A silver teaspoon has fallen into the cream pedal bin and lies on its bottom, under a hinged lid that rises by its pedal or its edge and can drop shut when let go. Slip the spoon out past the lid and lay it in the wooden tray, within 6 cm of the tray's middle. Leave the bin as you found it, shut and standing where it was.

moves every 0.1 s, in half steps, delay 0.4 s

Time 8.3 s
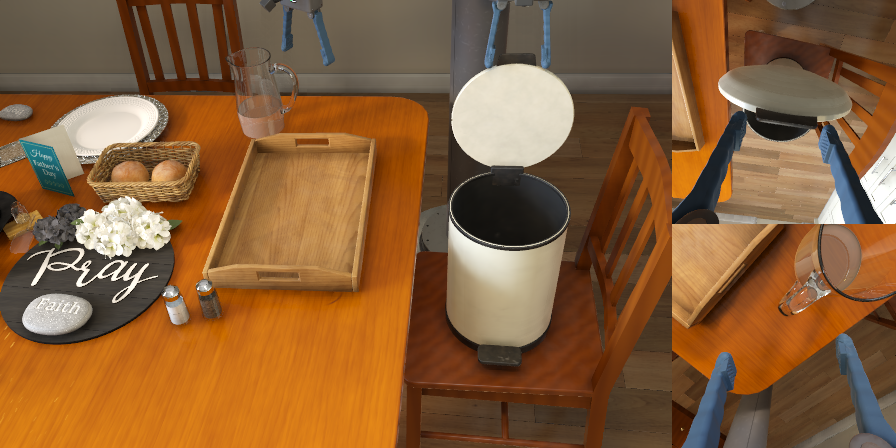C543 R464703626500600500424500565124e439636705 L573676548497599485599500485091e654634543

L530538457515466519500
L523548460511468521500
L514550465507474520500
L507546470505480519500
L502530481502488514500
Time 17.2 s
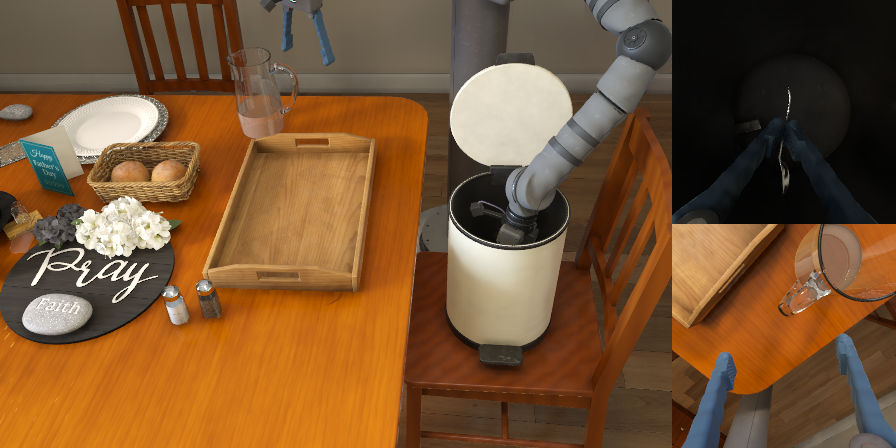C543 R464703626500600500424500565124e439636706 L567791517482598500553509584001e631664538

L478370493502500497500
L468372493502500494500
L458376496e495466494
L439386501502500494500
L422400506501500496500
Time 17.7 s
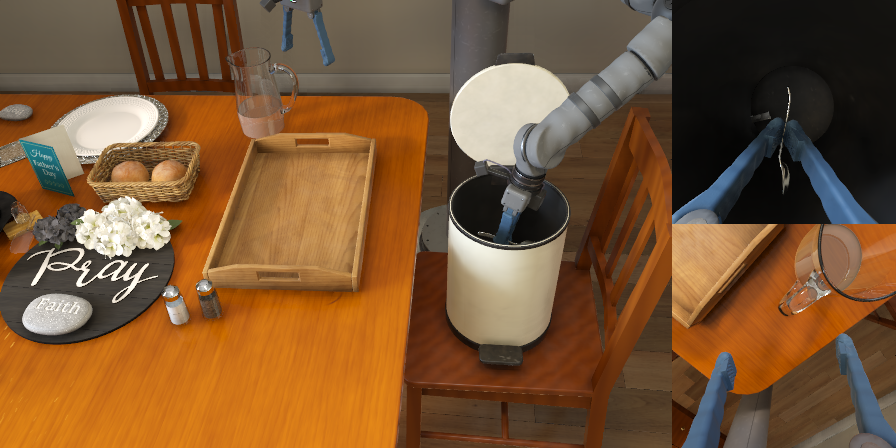C543 R464703626500600500424500565124e439636705 L566762516480598503553508584001e643650539

L402424513
L387448519500500497500
L378470525
L373486528
L373494528
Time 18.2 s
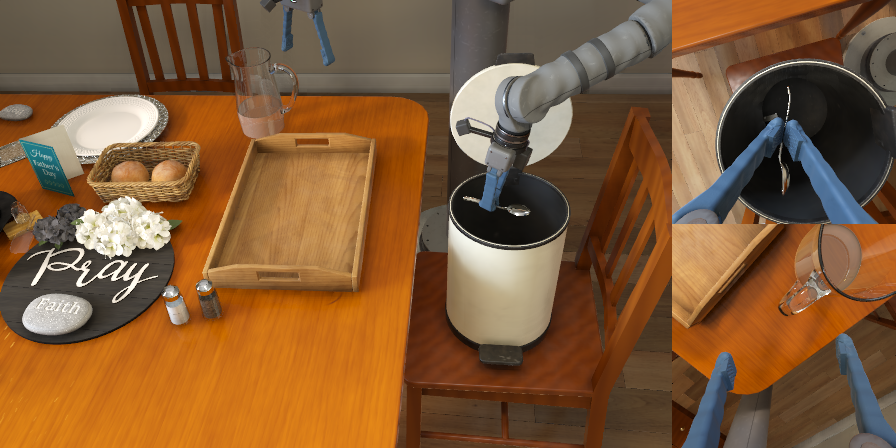C543 R464703626500600500424500565124e439636705 L555735515483598504553506584001e641643537

L370494529
L370492529
L370490529498500499500
L371492527
L371492527
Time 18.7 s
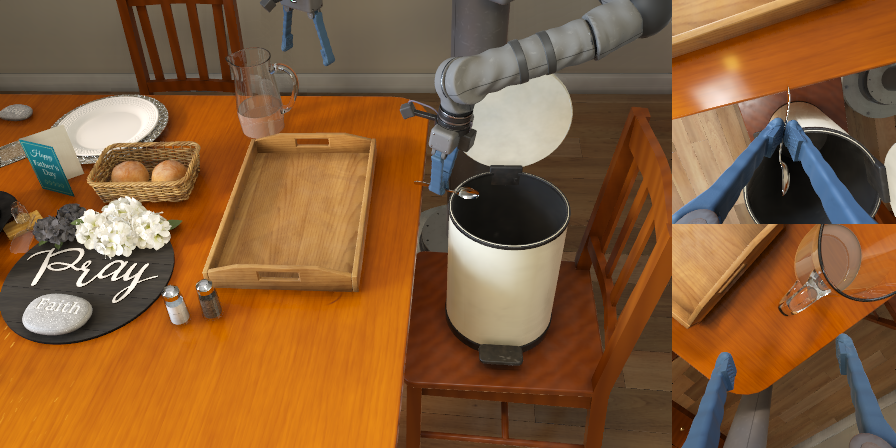C543 R464703626500600500424500565124e439636705 L529728521485599504554504584001e619644531

L371496524
L371500524
L370504522
L372510523
L373516524
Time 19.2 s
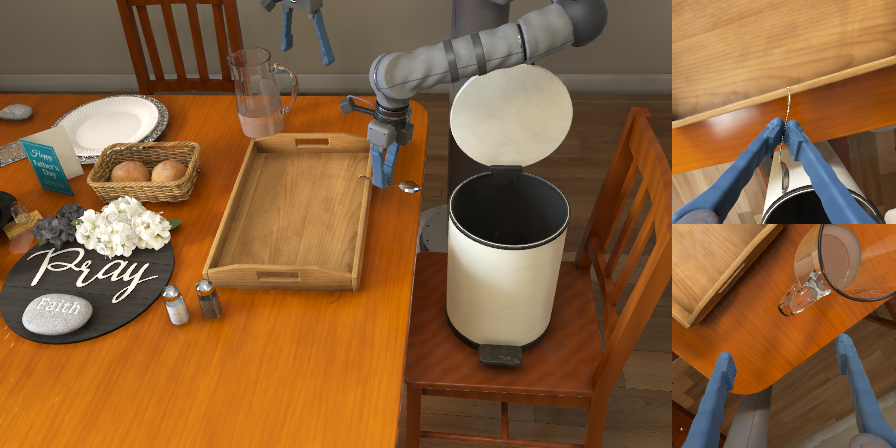C543 R464703626500600500424500565124e439636705 L501727527486599504554504584001e591645532

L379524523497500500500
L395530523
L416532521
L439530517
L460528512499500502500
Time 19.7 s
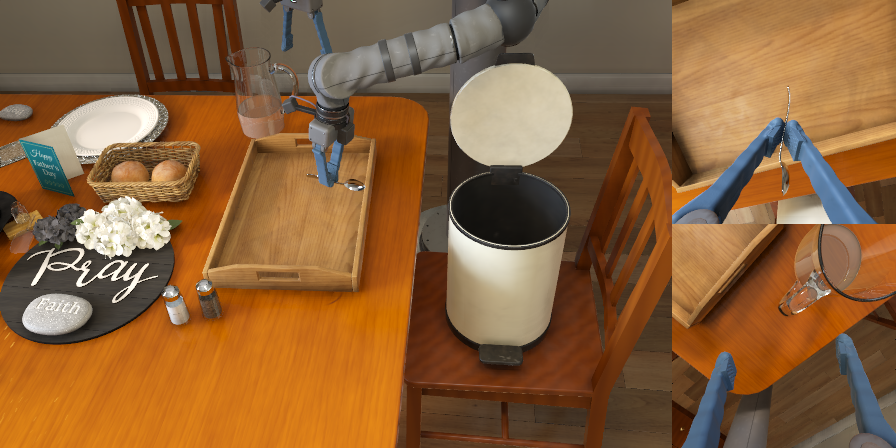C543 R464703626500600500424500565124e439636705 L472728532486599505554504584001e562648543

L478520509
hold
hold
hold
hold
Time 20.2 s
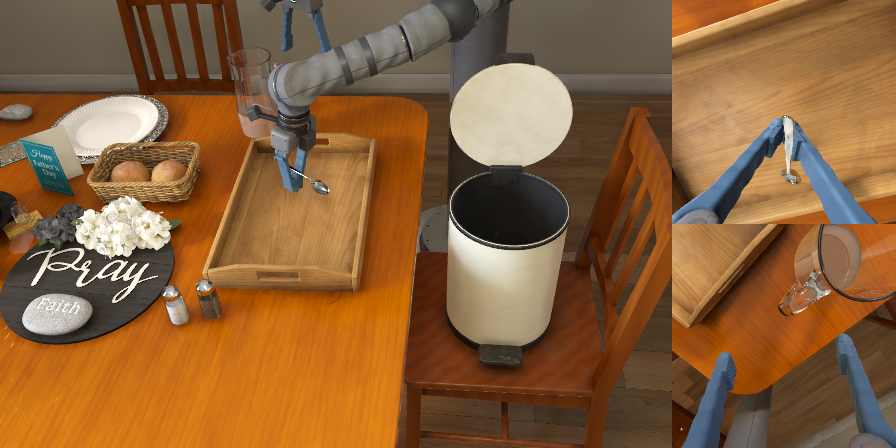C543 R464703626500600500424500565124e439636705 L455734537486599504554504584000e541653561

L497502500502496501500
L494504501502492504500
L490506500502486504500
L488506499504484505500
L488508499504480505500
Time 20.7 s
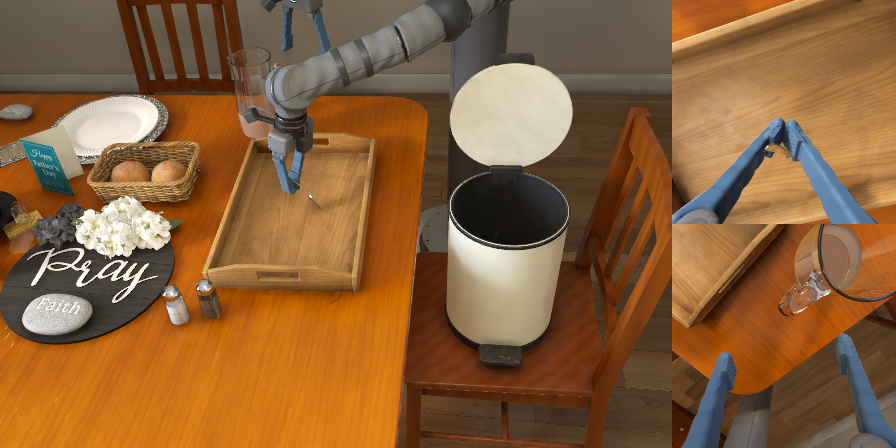C543 R464703626500600500424500565124e439636705 L454735537486599504554504584000e540654563

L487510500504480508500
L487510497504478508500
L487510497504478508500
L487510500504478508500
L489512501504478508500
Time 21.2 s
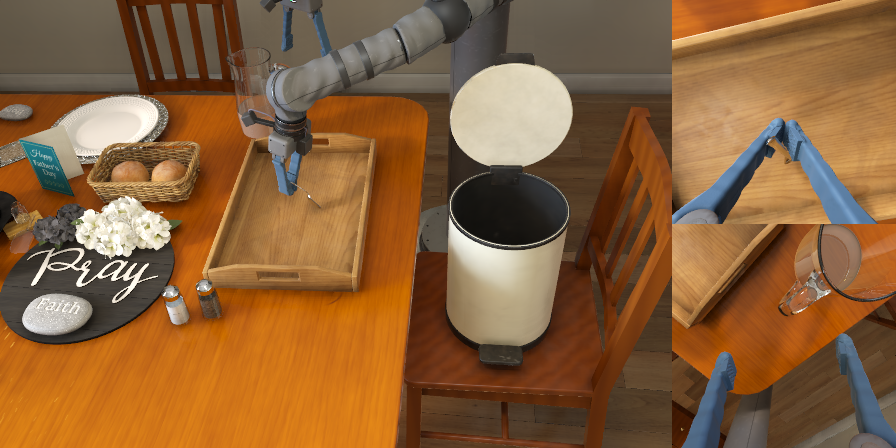C543 R464703626500600500424500565124e439636705 L452736537483598505545504589000e539655563

L487514500504478508500
L487514500504478508500
L489512501504478508500
L490512500504478508500
L493514500504478508500
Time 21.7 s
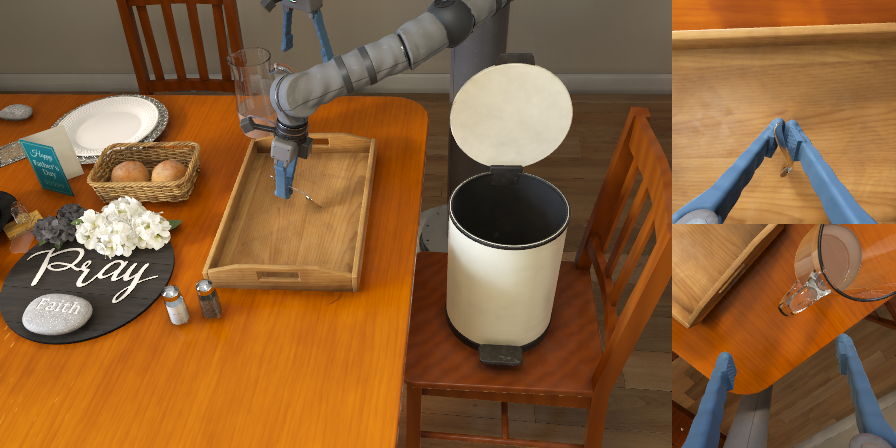C543 R464703626500600500424500565124e439636705 L449739537476597504529503596000e541657562

L493514500504480508500
L493514500504484505500
L492516501502488504500
L490518503
L493520502
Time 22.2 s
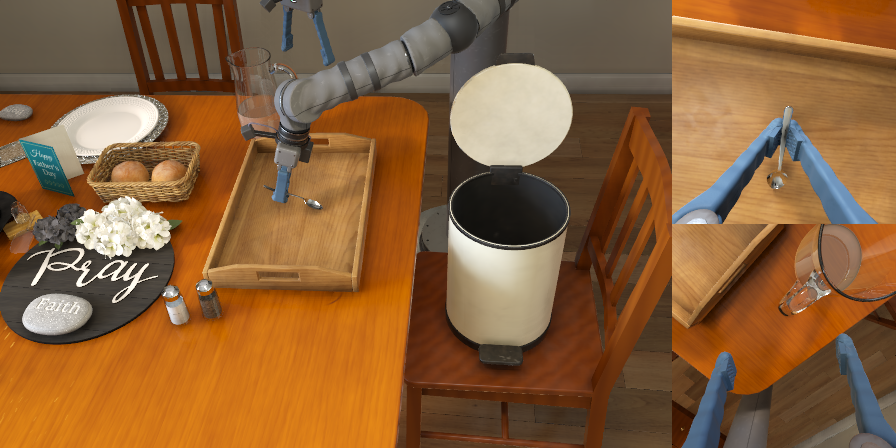C543 R464703626500600500424500565124e439636705 L447742537470596502513501599000e543660561

hold
hold
hold
hold
L500500500500500500518
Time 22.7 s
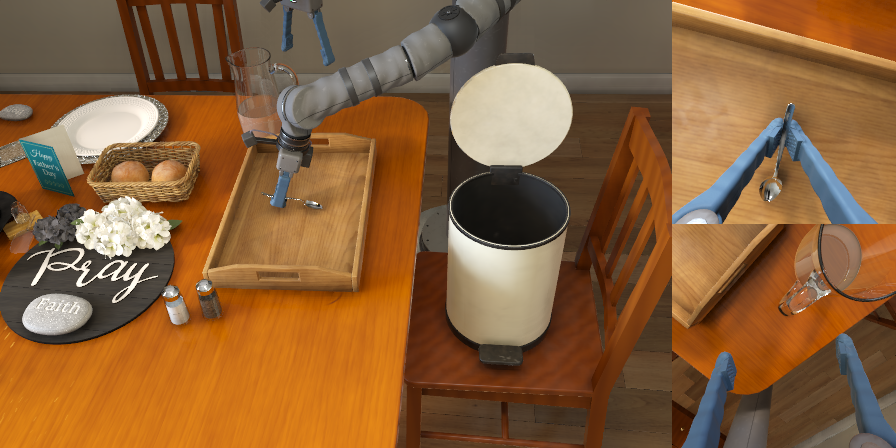C543 R464703626500600500424500565124e439636705 L445745538468595501504500600000e543663562

hold
hold
hold
hold
hold
hold
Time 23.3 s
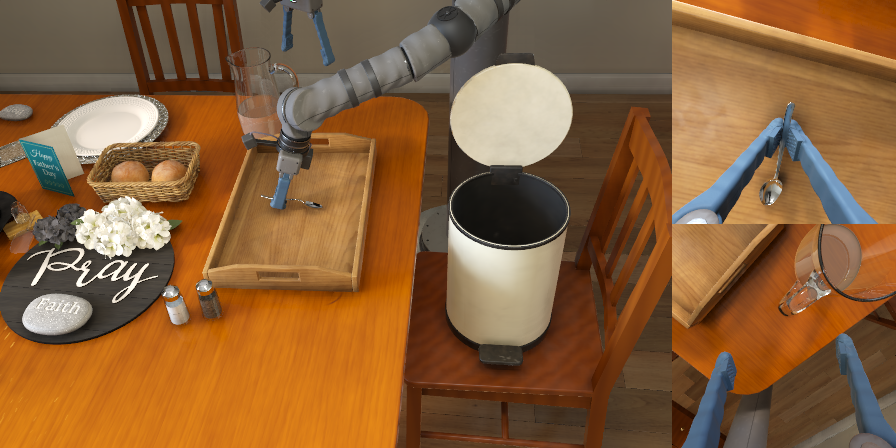C543 R464703626500600500424500565124e439636705 L445746538468595501504500600006e543663563

hold
L502480501500498500540
L507456500500498500540
L520430500500496500540
L539418502501492498540
L563412503504486498539
L586412506505480496500
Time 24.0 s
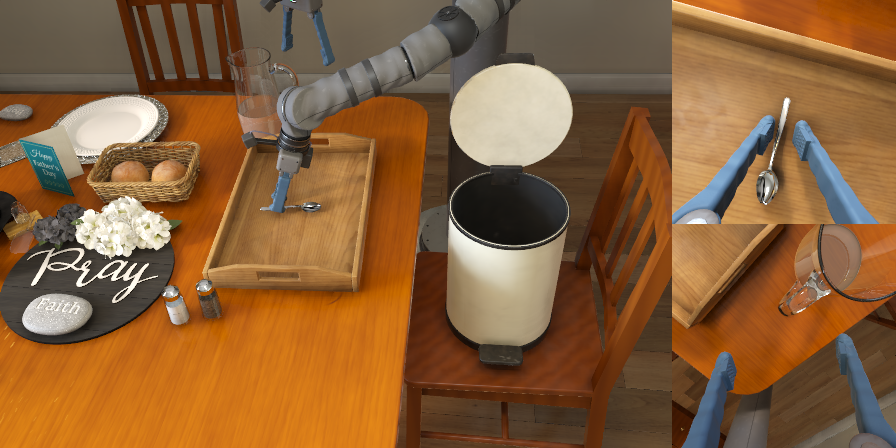C543 R464703626500600500424500565124e439636705 L445744538467595501504500600024e543663562

L605424507505476496500
L617436509506472495500
L622446508506470495500
L625448508508468493500
L626448510506468492500
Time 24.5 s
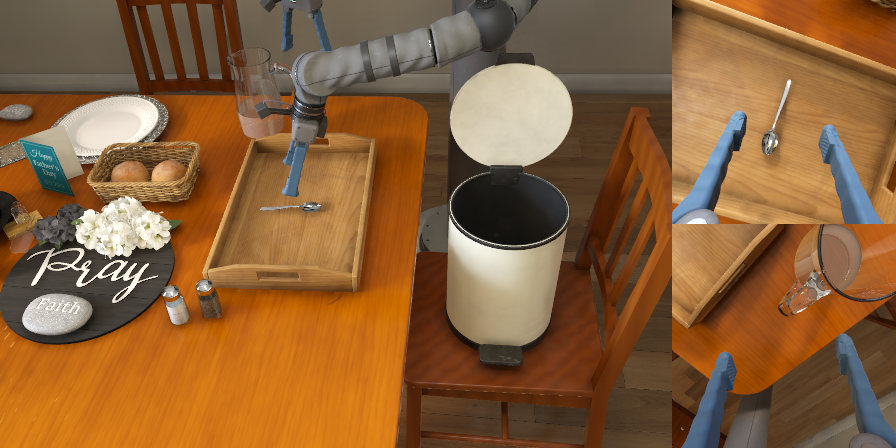C543 R464703626500600500424500565124e439636706 L457726538468595499494499600092e557652547

L624446509506466492500
L623444511505464494500
L623442511505462494500
L621440512505462494500
L620440511506460492500
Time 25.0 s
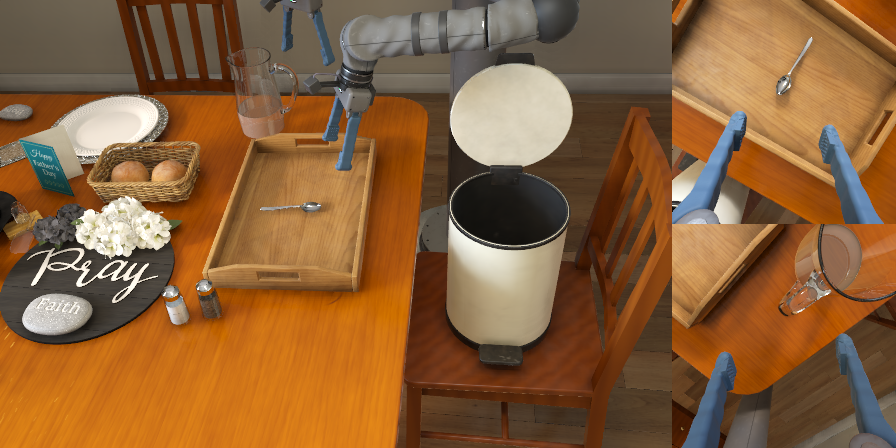C543 R464703626500600500424500565124e439636706 L483714540472596495471497596092e582644534

L620438511506460492500
L619438513506460492500
L619436513506458492500
L617436514506458492500
L619436515507456490500
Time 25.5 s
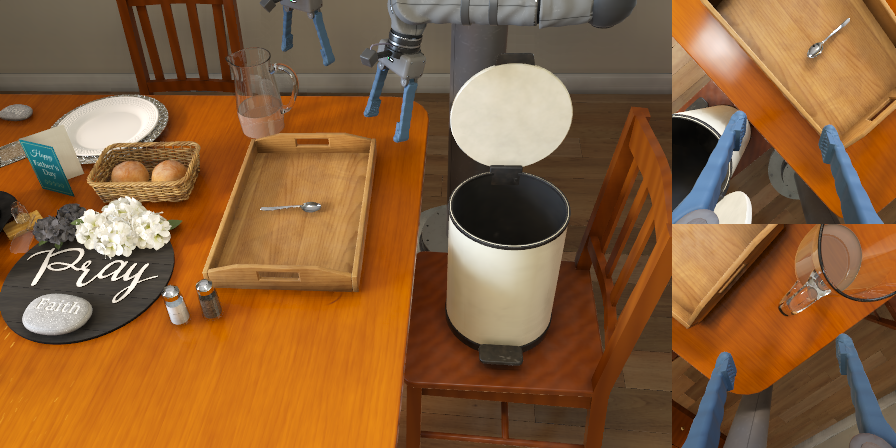C543 R464703626500600500424500565124e439636706 L510701542477597490445495583092e604636531

L619436518507456490500
L619438518507454490500
L621440519506454492500
L620442521506454492500
L617446521504456491500
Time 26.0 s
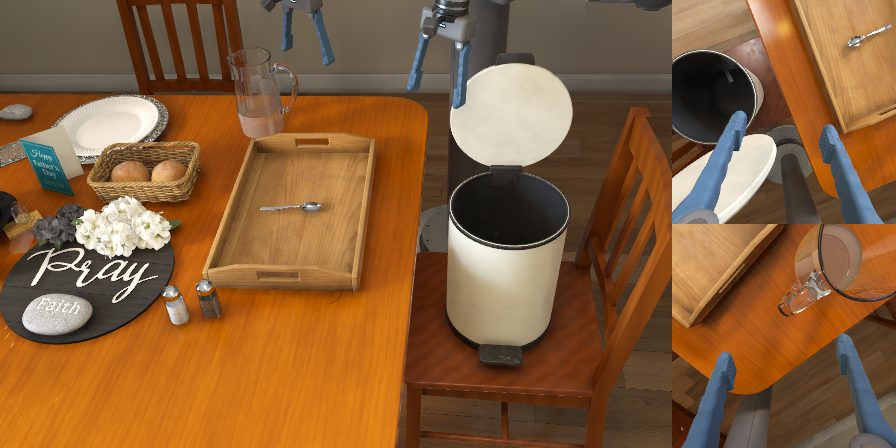C543 R464703626500600500424500565124e439636706 L536687545485598488421495561092e625631532

L604452519504460491500
L586460516503466492500
L566470513504474495500
L548478509504482495500
L529488505
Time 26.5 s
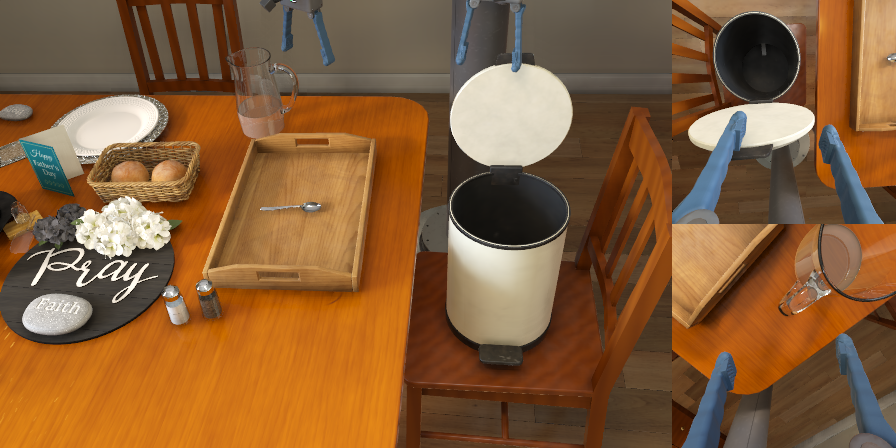C543 R464703626500600500424500565124e439636706 L562674550493599488405497532092e644629538

hold
L503498500501498498500
hold
hold
L499512502
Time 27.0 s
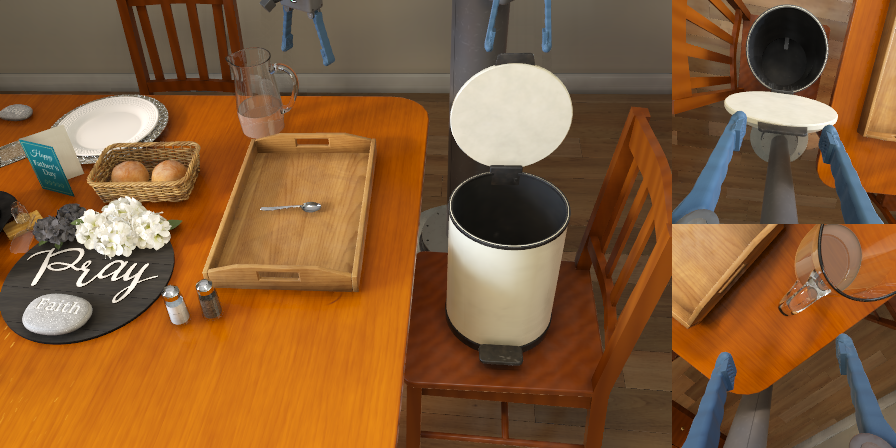C543 R464703626500600500424500565124e439636706 L574669552498599489401499516092e653630543

L499526502
L499540502500498500500
L499544502
L497538500
L497528500
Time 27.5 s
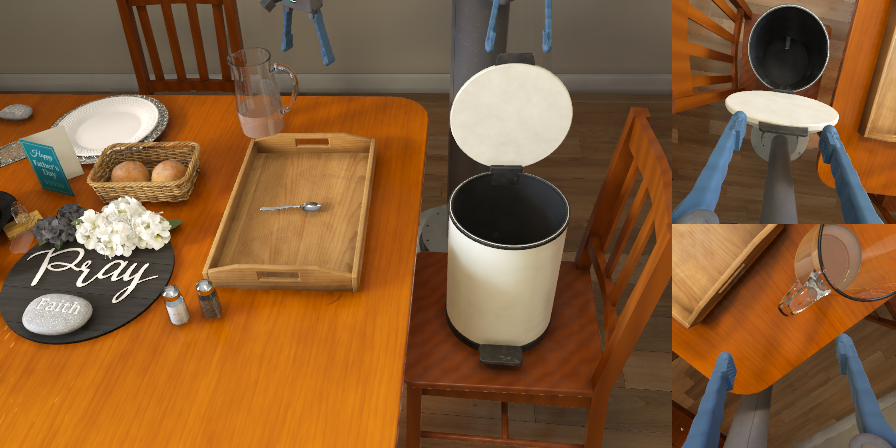C543 R464703626500600500424500565124e439636705 L574670552498599489401500516092e653630543

L499516502
hold
L500502500
hold
hold
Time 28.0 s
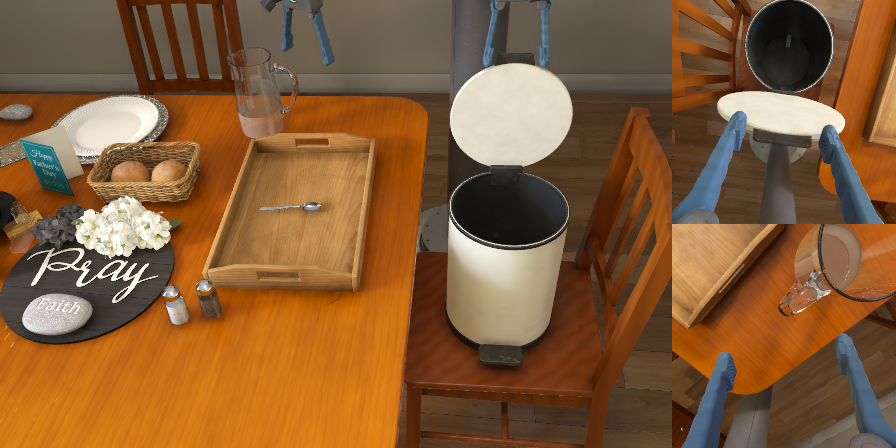C543 R464703626500600500424500565124e439636705 L573678552498599489401500515092e654632543

L500500500500498500467
hold
hold
hold
hold
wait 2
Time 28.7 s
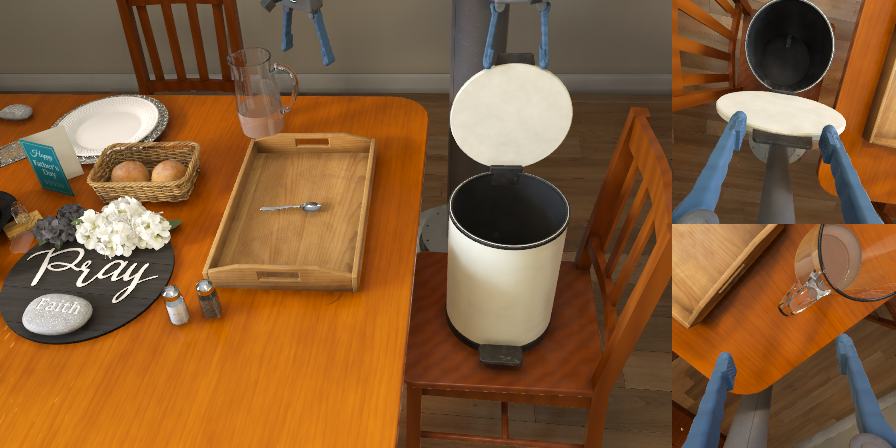C543 R464703626500600500424500565124e439636705 L573678552498599489401500514092e654632543

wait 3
L496498482
L494498462
L490500437
L488504420500502500500
L486512403503500500500
L485520391504500498500
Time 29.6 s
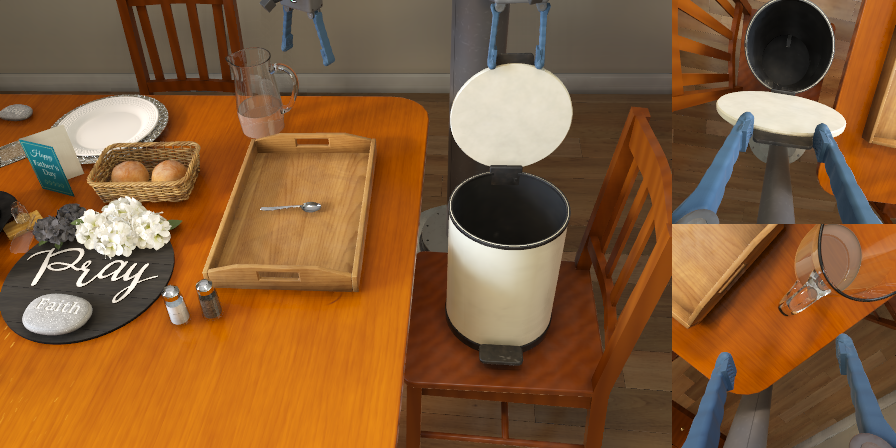C543 R464703626500600500424500565124e439636705 L573678552498599489401500514074e654632543

L485532385507500498500
L482542385508500499500
L484552389512500497500
L485562395515500497500e454498478
L485572401516500495500
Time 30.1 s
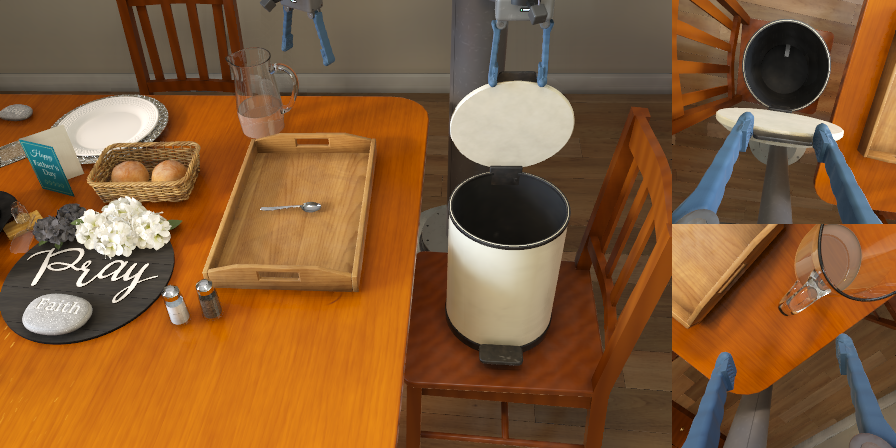C543 R464703626500600500424500565124e439636705 L571679534499600493401500514074e653633543

L486578409518500496500
L487588415519500495500
L488594423519500495500
L489602432519500495500
L491606440518500493500
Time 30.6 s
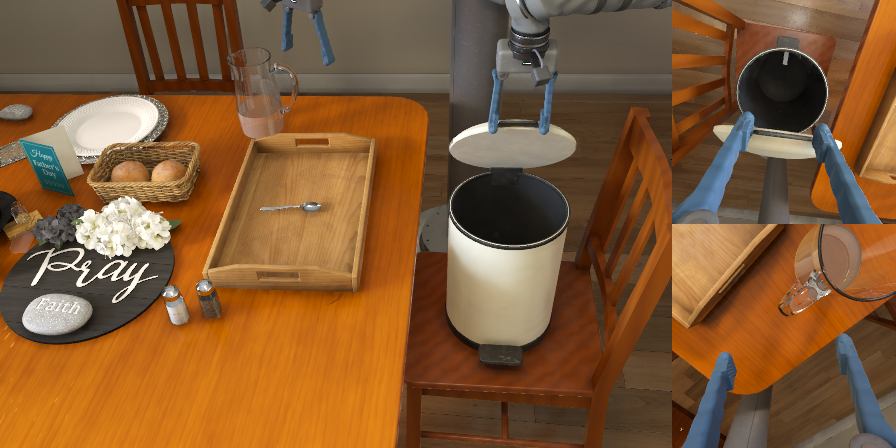C543 R464703626500600500424500565124e439636705 L567690510500600505401499515074e645633538

L490612450518500493500
L493614460516500492500
L495606471513500493500
L497594480509500492500
L497574490505500494500
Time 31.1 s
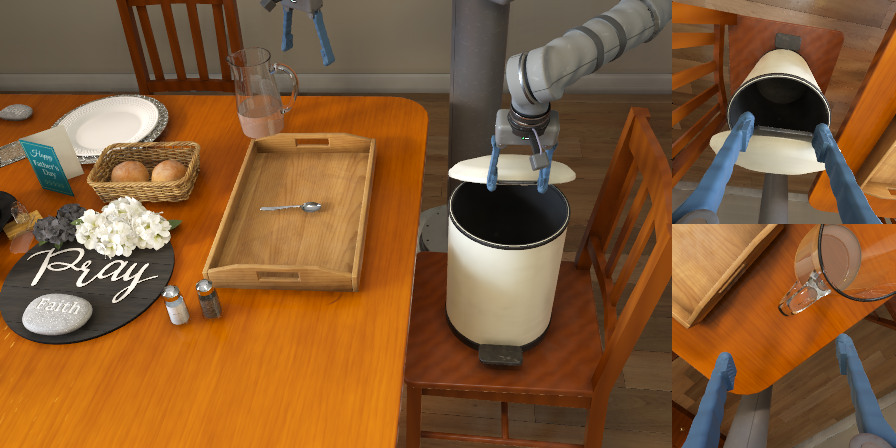C543 R464703626500600500424500565124e439636705 L565710493501598522401498515074e628638533

L498558496505500494500
L500540500
L499530502
L500522503
L500518503502500494500
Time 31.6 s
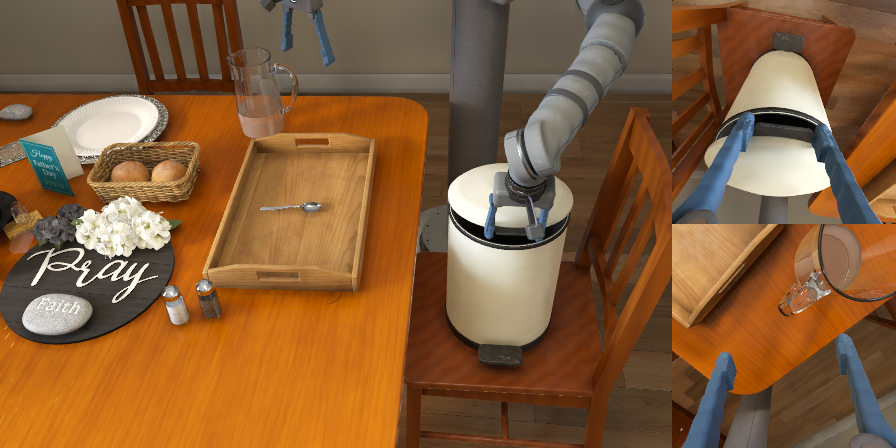C543 R464703626500600500424500565124e439636705 L564731486502595532401497515074e609648531

L499514504
L499510504
L499510504
L499510504
L499512504
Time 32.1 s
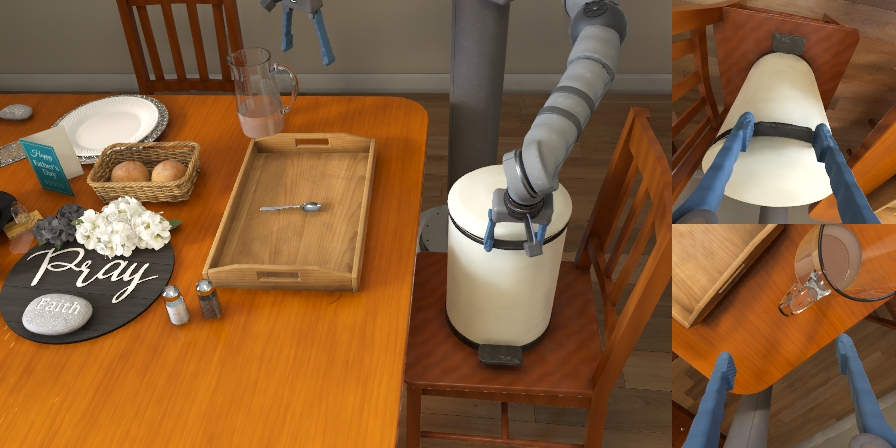C543 R464703626500600500424500565124e439636705 L564737485502594534401497514074e603652532

L499510504
hold
hold
L500500500500500500500
hold
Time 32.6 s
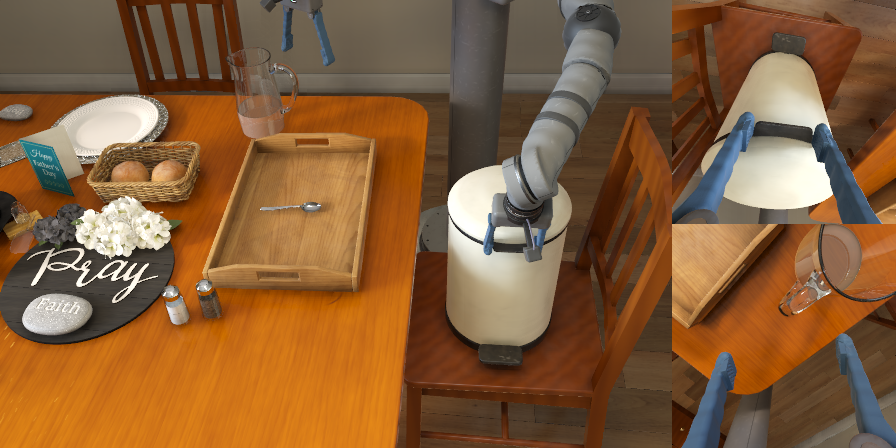C543 R464703626500600500424500565124e439636705 L564739485503594534401497514074e601654532

hold
hold
L500500500500500500518
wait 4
L499486502501500496500
L500468503
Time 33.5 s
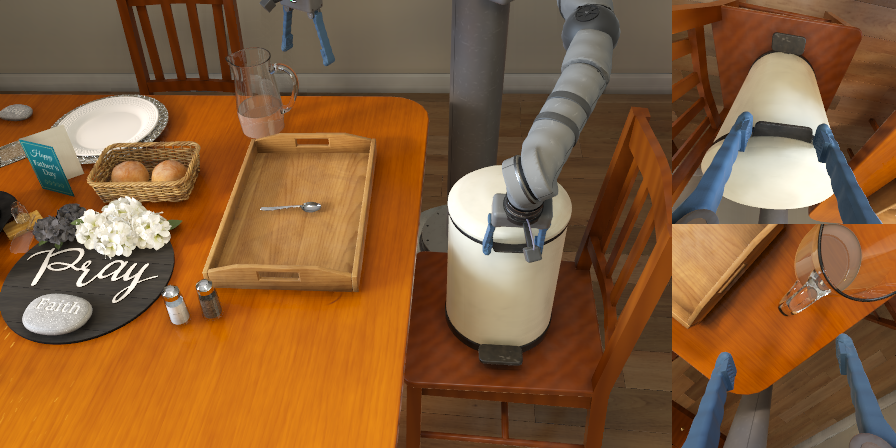C543 R464703626500600500424500565124e439636705 L564739485503594534401497514087e601654532

L501442508501500496500
L503418512
L503404522
L502400527
L504410528
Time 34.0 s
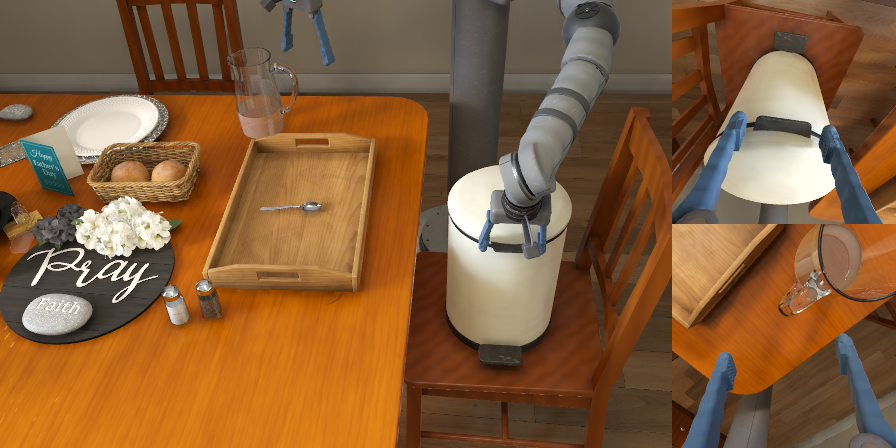C543 R464703626500600500424500565124e439636705 L564736485504594535401499514092e601653532

L503426525
L502452517
L501476508
hold
hold
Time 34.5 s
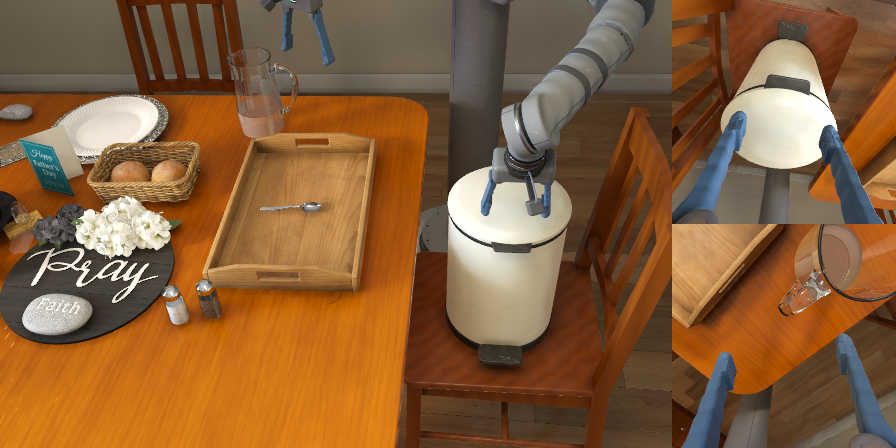C543 R464703626500600500424500565124e439636705 L564716490505594534401500514092e613641531

L500500500500500500500
hold
hold
hold
hold
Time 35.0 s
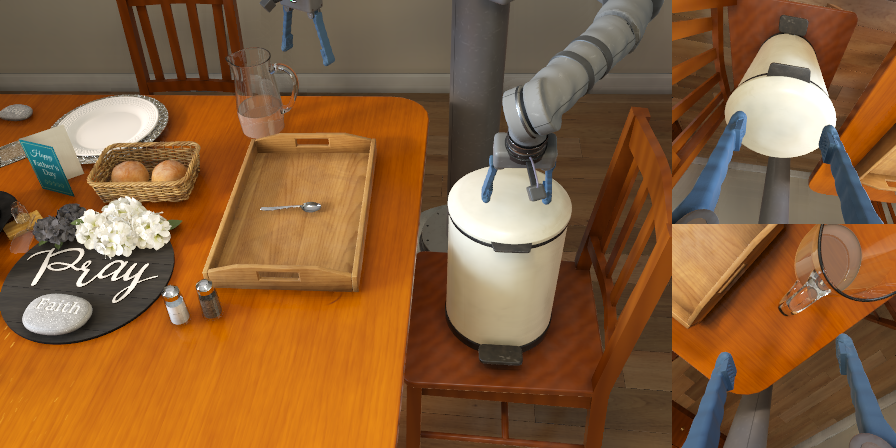C543 R464703626500600500424500565124e439636705 L565711491505594535401500514092e616638531

hold
hold
hold
hold
hold
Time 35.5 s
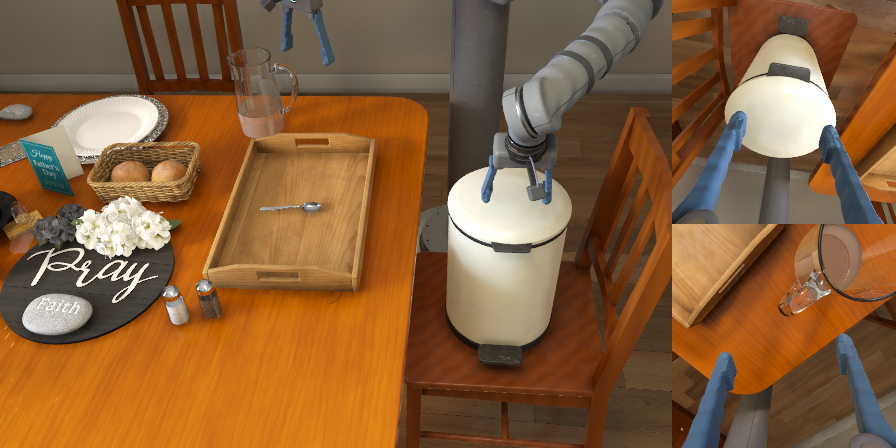C543 R464703626500600500424500565124e439636705 L564711491505594534401500514092e616638531

done
